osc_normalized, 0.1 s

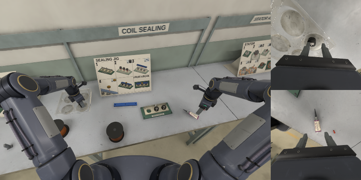R 443 -414 108, 0 0 -100, 80 -60 0, 60. L 523 391 47, 0 0 -100, -65 -76 0, 40. Base. Head 0 49. Camera 51 0 742, 66 0 -75, 0 -100 0

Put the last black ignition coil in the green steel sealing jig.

[0.000, 0.000, 0.000, 0.000, 0.000, 0.000, -0.10, 0.013, 0.009, -0.005, 0.000, 0.000, 0.000, 0.27, 0.000, 0.000, 0.000, 0.000, 0.000]
